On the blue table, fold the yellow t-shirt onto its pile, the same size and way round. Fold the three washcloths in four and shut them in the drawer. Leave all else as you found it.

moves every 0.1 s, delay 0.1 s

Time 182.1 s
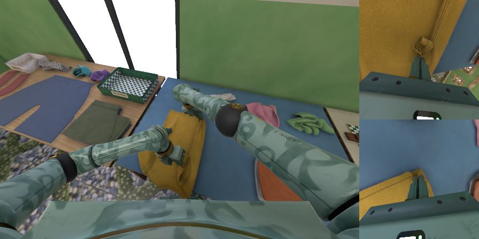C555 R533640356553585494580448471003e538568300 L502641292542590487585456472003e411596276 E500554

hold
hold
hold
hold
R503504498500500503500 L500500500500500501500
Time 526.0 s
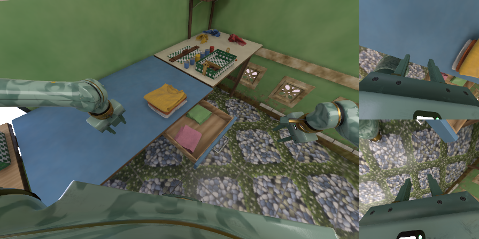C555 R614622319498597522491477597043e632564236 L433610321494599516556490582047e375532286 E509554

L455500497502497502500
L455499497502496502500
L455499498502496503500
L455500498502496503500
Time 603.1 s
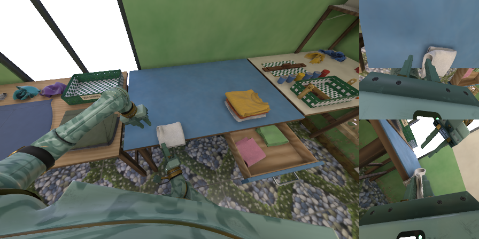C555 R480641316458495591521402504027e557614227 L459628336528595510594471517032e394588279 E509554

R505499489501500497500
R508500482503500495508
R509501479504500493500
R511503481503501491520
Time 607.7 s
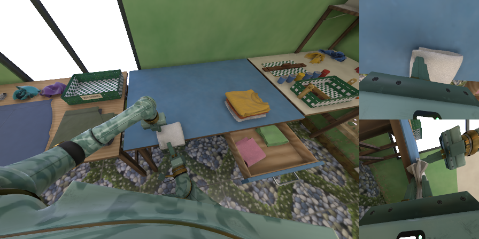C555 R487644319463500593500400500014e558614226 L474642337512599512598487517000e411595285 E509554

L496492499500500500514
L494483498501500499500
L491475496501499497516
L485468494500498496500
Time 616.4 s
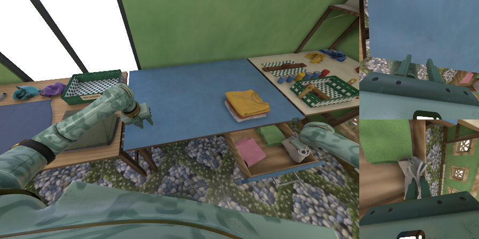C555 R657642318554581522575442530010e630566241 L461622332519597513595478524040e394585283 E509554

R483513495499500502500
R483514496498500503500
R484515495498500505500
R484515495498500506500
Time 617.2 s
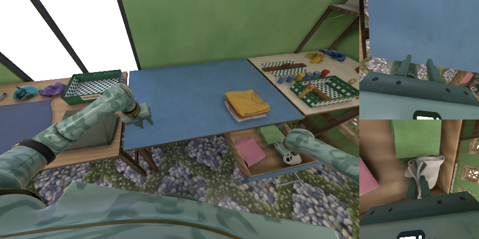C555 R643656315543588517582453533010e627571242 L461622332519597513595478524040e394585283 E509554

R485515496496500512500
R488511496497500509500
R492507497498500506500
hold
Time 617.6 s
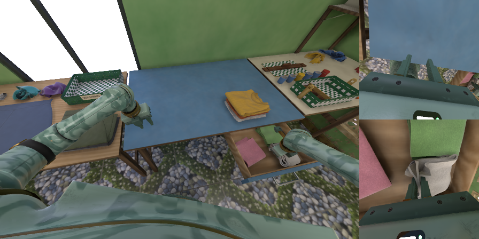C555 R637662313529595512588468536010e626573244 L461622332519597513595478524040e394585283 E509554

hold
hold
R498501499502500494500
R497501498504500488500
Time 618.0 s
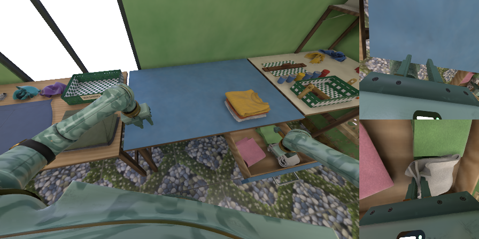C555 R636663313529595512588469536010e626573244 L461622332519597513595478524040e394585283 E509554

R496500498506500486500
R497500499506500485500
R498500499506500485500
R498499499506500485514
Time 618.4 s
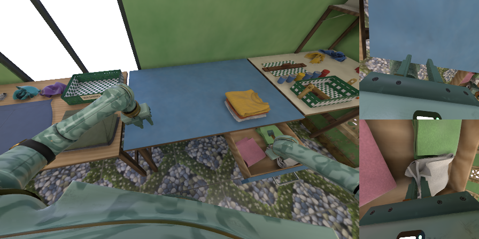C555 R635663312548586519579448533010e624576243 L461622332519597513595478524040e394585283 E509554

R500497501505500490510
R503496502502500496511
R504495501
R502494501500500499503
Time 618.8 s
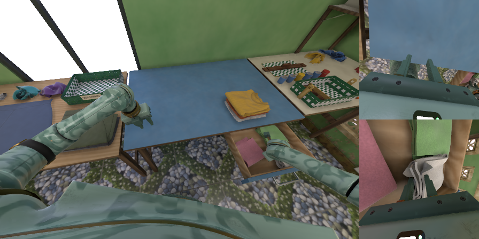C555 R635662313557579523573438530028e623579242 L461622332519597513595478524040e394585283 E509554

R498492499
R495489497
R492487496
R490486496
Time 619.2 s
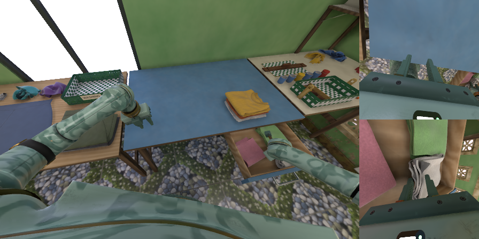C555 R634658312558578523573438530031e624577242 L461622332519597513595478524040e394585283 E509554

R488483495
R486480494500500500504
R483476493
R482472492
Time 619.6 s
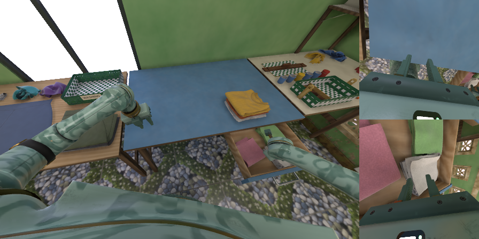C555 R628650310558578523573438530035e626575239 L461622332519597513595478524040e394585283 E509554

R480469492
R480471492
R487482495
hold
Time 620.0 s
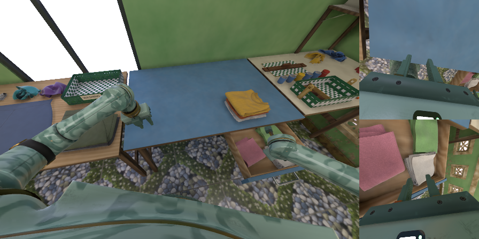C555 R620638306557578524573438530035e628571238 L461622332519597513595478524040e395585283 E509554

hold
hold
R498497495500496500500
R496495489501492499497
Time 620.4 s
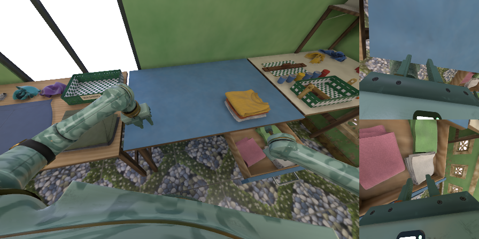C555 R619637306557578524572438530035e628571238 L461622332519597513595478524040e394585283 E509554

R495494483501488498500
R493495479502485498495
R493495478502484498500
R493496478502483498496
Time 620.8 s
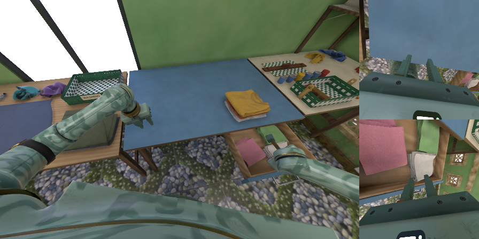C555 R617635298554576537563435542027e632565231 L461622332519597513595478524040e394585283 E509554

R493498479503483498500
R493499478503484497495
R494499478503484496500
R494501479504484496493
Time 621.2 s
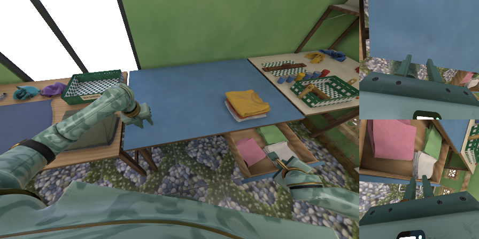C555 R614634289546572552548430554018e635557222 L461622332519597513595478524040e394585283 E509554

R495504478504484497500
R495507477504484498496
R495510477505484499500
R496514479505484499500
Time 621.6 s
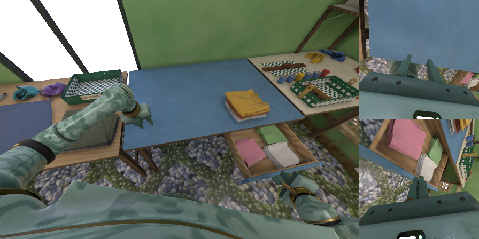C555 R611637279535566566530425559003e636550216 L461622332519597513595478524040e394585283 E509554

R496517483505483498500
R496519486505483498495
R497523490506484499500
R497528494506485500500
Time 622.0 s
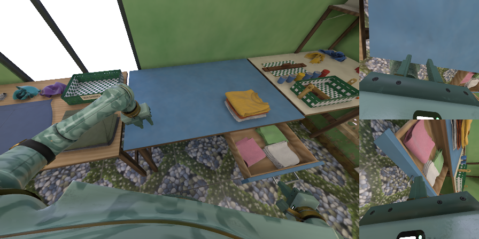C555 R609645272518560578513420558000e636551214 L461622332519597513595478524040e394585283 E509554

R497533498505486500500
R498533502505488500500
R498524505503492500500
R498513507501496500500
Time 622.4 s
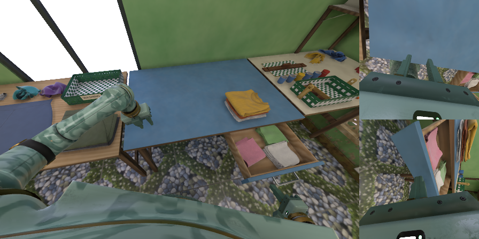C555 R608659272503553585502415553000e633561214 L461622332519597513595478524040e394585283 E509554

R499505505
hold
R500500500
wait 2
R499499503
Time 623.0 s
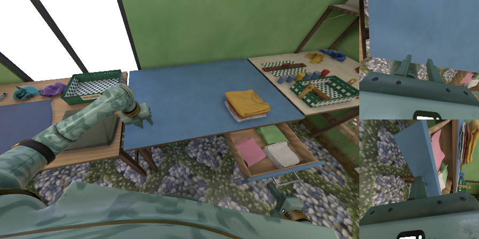C555 R608661274501553585501415553000e632565215 L461622332519597513595478524040e394585283 E509554

R499499506
R499500507
R499500506
R498500506
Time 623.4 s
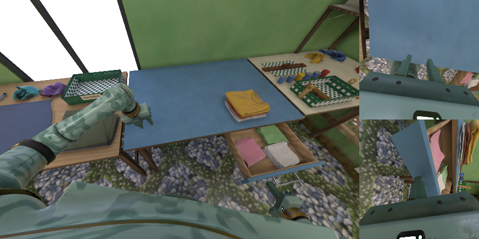C555 R608661276501553585501415553000e632565216 L461622332519597513595478524040e394585283 E509554

R498500506
R499499507
R499499509
R498500511
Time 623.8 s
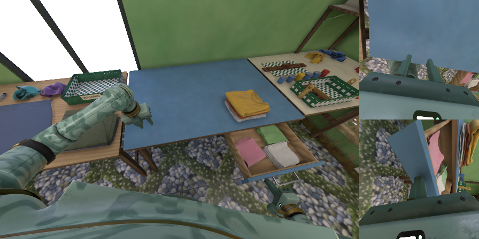C555 R607661279501553585501415553000e632566217 L461622332519597513595478524040e394585283 E509554

R497500514
R497500516
R496500518
R496500520
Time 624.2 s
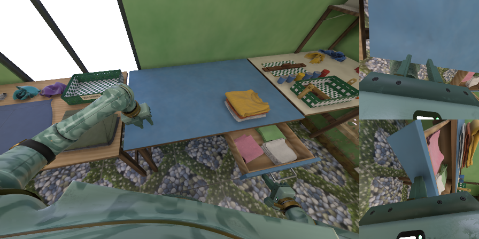C555 R606661284501553585501415553000e631567218 L461622332519597513595478524040e394585283 E509554

R495500522
R495499524e497506512
R495499525e497506513
R495499526
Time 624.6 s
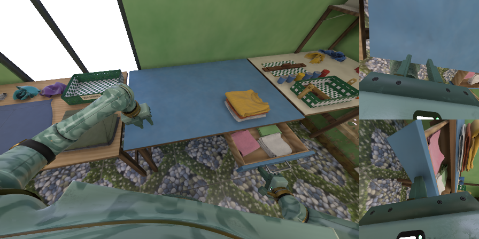C555 R604662294501553585501415553000e630570222 L461622333519597513595478524040e394585283 E509554

R495500526501500500500
R495500527
R494500527
R494499527
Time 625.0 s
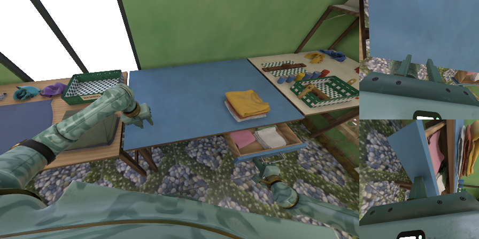C555 R602662305501553585501415553000e629573227 L462622333519597513595478524040e395585283 E509554

R494499526
R495499526
R495500525
R495500524
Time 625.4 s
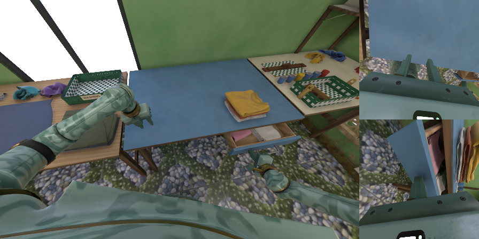C555 R600662317501553585501415553000e626576233 L461622333519597513595478524040e395585283 E509554

R495500522
R496499520
R496499518
R497499516
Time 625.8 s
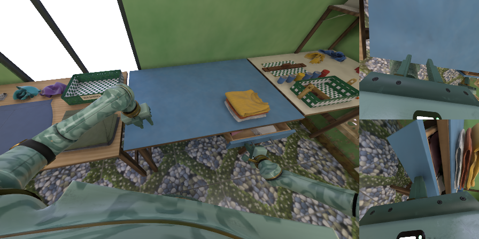C555 R598662327502553585501415553000e624579239 L461622333519597513595478524040e395585283 E509554

R497499514
R498500512
R498500511
R498500509
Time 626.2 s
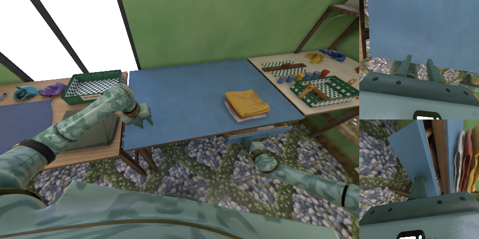C555 R597662333501553585501415553000e622580243 L461622333519597513595478524040e395585283 E509554

R498500507
R499500504
hold
hold
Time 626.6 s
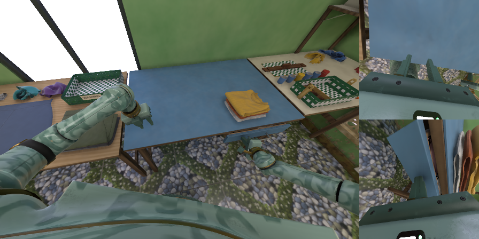C555 R596662336502553585501415553000e620581245 L461622333519597513595478524040e394585283 E509554

R500500501
R499500503
R499500505
R499500505
R499500505
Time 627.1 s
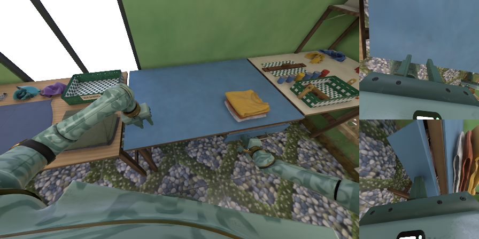C555 R596662337501553585501415553000e620581245 L461622333519597513595478524040e395585283 E509554

R499500505
R499500505
R499500505
R499500505
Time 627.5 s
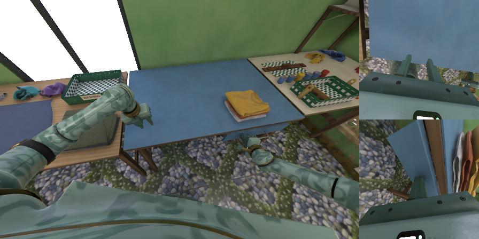C555 R596662339502553585501415553000e619582247 L462622333519597513595478524040e395585283 E509554

R499500505
R499500505
R499500505
R499500505
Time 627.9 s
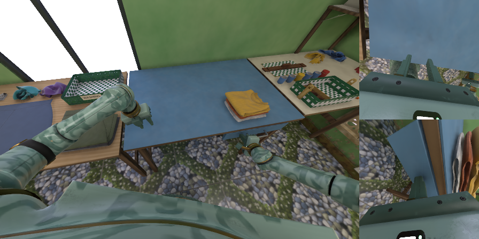C555 R595662341502553585501415553000e619582248 L461622333519597513595478524040e395585283 E509554

R499500505
R499500505
R499500505
R499500505
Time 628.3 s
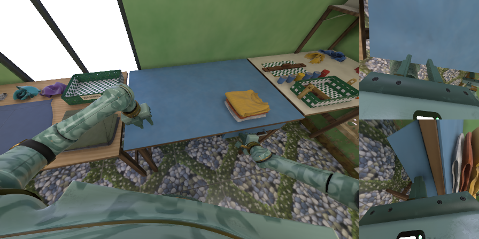C555 R595662343502553585501415553000e618582249 L461622333519597513595478524040e395585283 E509554

R499500505
R499500505
R499500505
R499500505
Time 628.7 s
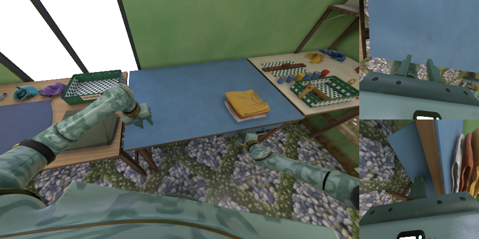C555 R595662345502553585501415553000e617583251 L462622333519597513595478524040e395585283 E509554

R499500506
R500500500
hold
hold
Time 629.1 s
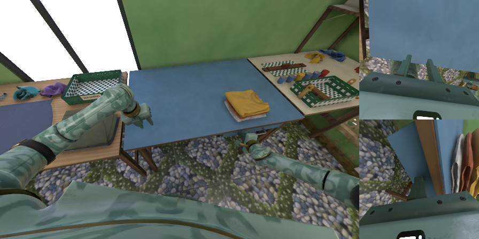C555 R595662345501553585501415553000e617583251 L461622332519597513595478524040e395585283 E509554

hold
hold
hold
R500499493500499500500
R501499485
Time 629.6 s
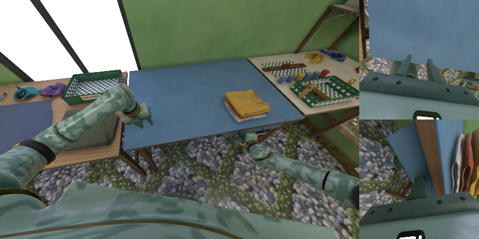C555 R595662345502553585501415553000e617583251 L461622333519597513595478524040e395585283 E509554

R503497475
R504493469500500500518
R504489467499500500500
R503485469498500500534
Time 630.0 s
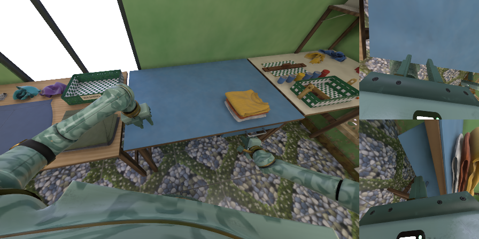C555 R596660335501553585501415553000e621580244 L461622333519597513595478524040e395585283 E509554

R503482471497500500500
R502479473496500500540
R502477474495500500536
R502477474495500500517
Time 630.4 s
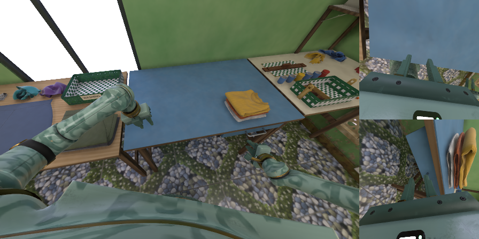C555 R597653322501557582501418557040e629571236 L461622333519597513595478524040e394585283 E509554

R501475476496500500500
R501475478495500500504
R500481484496500500500
R500488491498499501500
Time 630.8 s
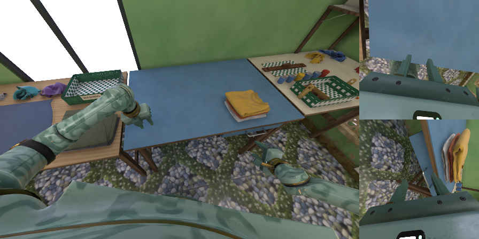C555 R597642311502563578501422563061e634560229 L461622333519597513595478524040e395585283 E509554

R500494496
R500498499499500500500
hold
hold
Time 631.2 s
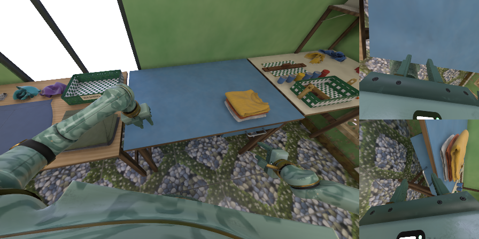C555 R597639309501565576501424565061e635557227 L461622333519597513595478524040e394585283 E509554

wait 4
R501499500
hold
R500500500
hold
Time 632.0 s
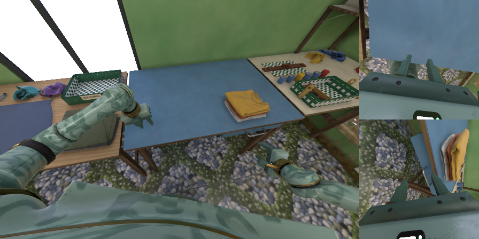C555 R598639309501565576501424565061e635556227 L461622333519597513595478524040e395585283 E509554

hold
hold
hold
hold
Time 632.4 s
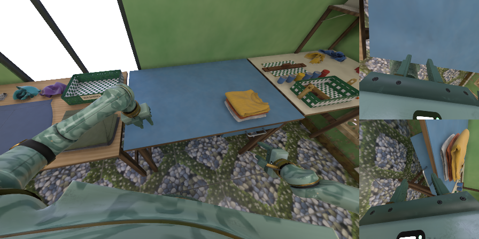C555 R597639309501565576501424565061e635557227 L461622333519597513595478524040e395585283 E509554

hold
hold
hold
hold
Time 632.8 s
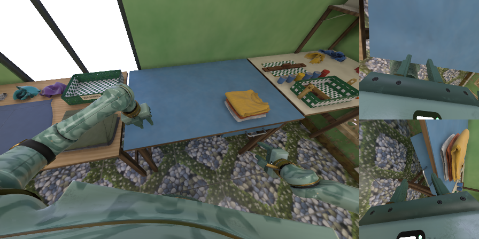C555 R597639309501565576501424565061e635557227 L461622333519597513595478524040e395585283 E509554

done
